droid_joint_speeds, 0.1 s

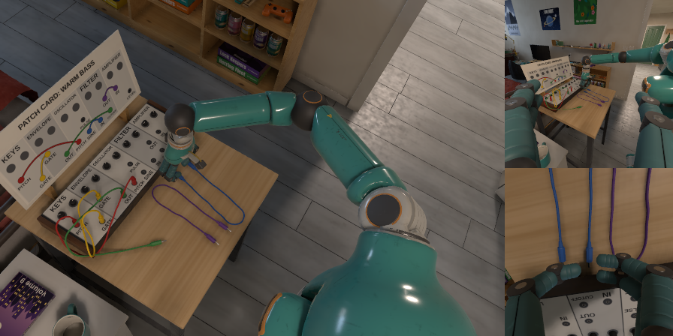R joints 61 63 -51 86 77 -86 -39, 509 -342 46, 0 -1 -100, 31 95 0, 18, tips 0 -18 130, 12 17 131, -12 17 131. L joints 16 37 34 132 -62 78 -120, 327 207 350, 28 -96 -7, -96 -28 -2, 126, tips 0 75 145, 12 -74 147, -12 -74 147. Torso joints 474. Base. Camera 286 175 1071, 3 -51 -86, -93 -33 15

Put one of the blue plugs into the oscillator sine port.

[0.00, -0.01, 0.00, -0.01, 0.00, 0.00, 0.00, 0.86, 0.000, 0.000, 0.000, 0.000, 0.000, 0.000, 0.000, 0.000, 0.000, 0.00, 0.00, 0.00, -0.01, 0.00, 0.00, 0.00, 0.00, 0.000, 0.000, 0.000, 0.000, 0.000, 0.000, 0.000, 0.000, 0.000, 0.000, 0.000, 0.000, 0.00]
